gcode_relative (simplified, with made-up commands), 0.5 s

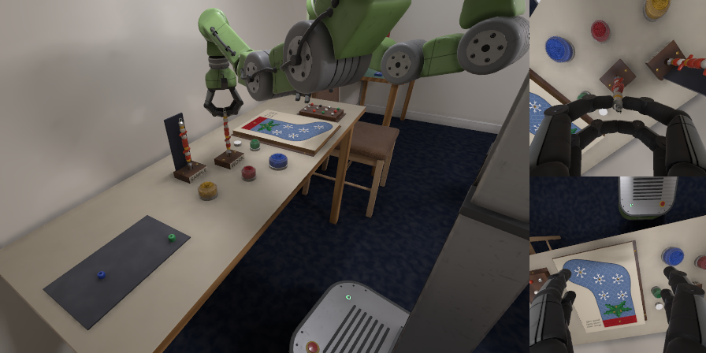R 451 -247 206, 0 0 -100, 0 100 0, 126, tips 18 -74 147, 18 74 147, -18 74 147, -18 -74 147. L 616 24 166, 0 0 -100, 56 83 0, 7, tips 18 11 130, 18 -12 130, -18 -5 129, -18 5 129. Base. Camera -61 567 495, 57 -61 -55, -74 -67 -2

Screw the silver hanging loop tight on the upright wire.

T2 G91 G1 X-3.2 Y-3.6 Z0.0 A-0.2 B0.0 C-14.9 S0.0
